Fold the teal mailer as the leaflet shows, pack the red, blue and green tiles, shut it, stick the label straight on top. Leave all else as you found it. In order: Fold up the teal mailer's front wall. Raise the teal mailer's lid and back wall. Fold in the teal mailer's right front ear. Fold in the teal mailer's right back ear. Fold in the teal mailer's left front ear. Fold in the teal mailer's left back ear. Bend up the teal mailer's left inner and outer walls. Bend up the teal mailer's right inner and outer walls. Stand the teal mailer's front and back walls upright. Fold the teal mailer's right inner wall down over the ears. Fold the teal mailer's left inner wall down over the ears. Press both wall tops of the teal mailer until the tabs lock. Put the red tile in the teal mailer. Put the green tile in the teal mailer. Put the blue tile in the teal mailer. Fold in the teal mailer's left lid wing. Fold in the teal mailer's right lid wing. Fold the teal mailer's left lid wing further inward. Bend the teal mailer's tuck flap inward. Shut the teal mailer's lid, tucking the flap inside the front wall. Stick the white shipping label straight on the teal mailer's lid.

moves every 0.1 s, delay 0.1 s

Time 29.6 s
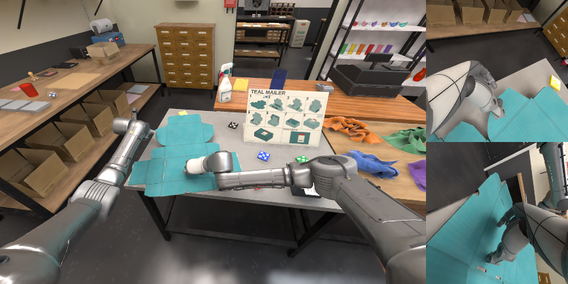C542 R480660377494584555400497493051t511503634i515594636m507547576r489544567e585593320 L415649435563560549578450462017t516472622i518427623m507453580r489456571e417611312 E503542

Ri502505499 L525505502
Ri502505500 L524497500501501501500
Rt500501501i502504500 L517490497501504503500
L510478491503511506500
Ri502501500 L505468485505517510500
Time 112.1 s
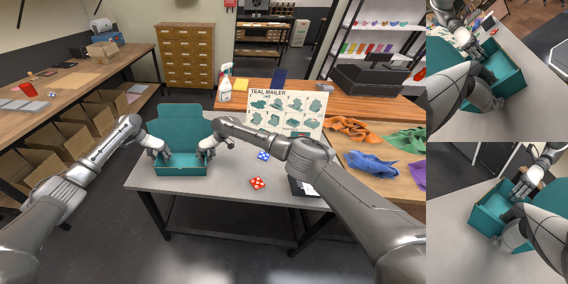C542 R493657391500600500400500494004t518543632i525562634m506562633r489562630e567584327 L435655389500600500400500499021t516465633i525429635m507426635r489429631e396603306 E503542

Rt492527488 L499504499t500494499i499509498r500502500
Rt492527487 L499505499t500493498i499511497m500503499
Rt492527487m500493497 L499506499t500491497i499512497m500503499
Rt492527487 L499508499t500490497r500503499
Rt492526487 L499509499t500489497i499512497
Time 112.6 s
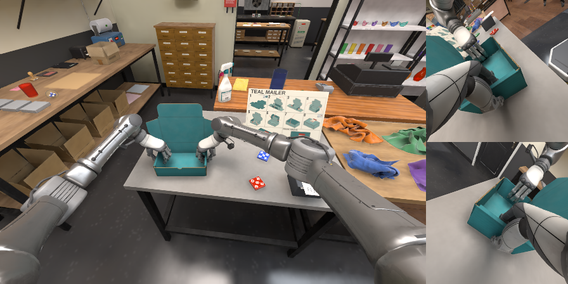C542 R493657391500600500400500494004t518543632i525562634m507562633r488562630e566584327 L435655389501600500400501499017t516463632i525430635m507429634r489430631e396603307 E503542

Rt492526487i497481492 L498510499t500488497i498513497
Rt492526487 Lt500487496m499502500
Rt492526488 Lt501486495i498514496m499503499
Rt492526488 Lt501485494m500504499
Rt492526487 Lt501484494i498515495m500504499
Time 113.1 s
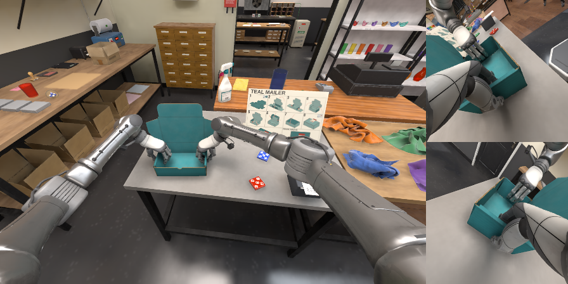C542 R493657391500600500400500494004t517543632i527562634m507562633r489562630e566584327 L435656389501600500400501499017t517463632i525430636m506429634r489430631e396603307 E503542

Rt492527487 Lt501483494i498516495
Rt492526487 Lt501482494m500504499
Rt492526487i495481491 Lt501481493i498516495r500503499
Rt492526487 Lt501480493i498517495m500504499
Rt492526488 Lt501480492m500505499
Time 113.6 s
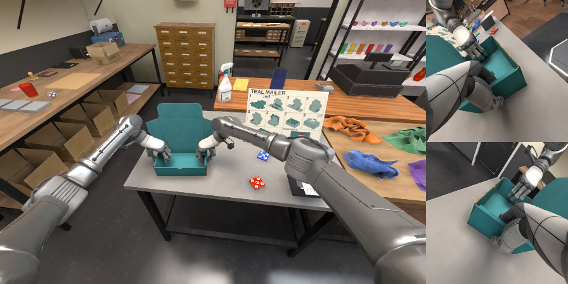C542 R493657391500600500400500494004t518543632i526562634m507562633r489562630e566584327 L435656389501600500400501499016t517462632i525431635m507430634r489431631e396603307 E503542

Rt492526488r501497499 Lt501479491i498518494
Rt492526488 Lt502478491
Rt492526488 Lt502478491i498518494
Rt492526488 Lt502477490m499504498r500503500
Rt492526488 Lt502474489i497520493m499507498
